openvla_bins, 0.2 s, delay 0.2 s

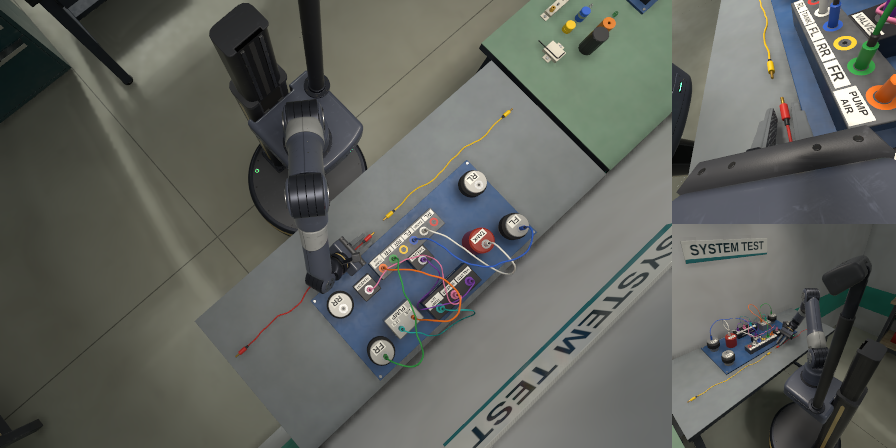R 92 56 1341, 62 -45 65, 66 74 -11, 23. Base. Camera 1370, 0 -14 -99

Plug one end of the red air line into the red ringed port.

129 128 132 128 128 128 54 128 128 128
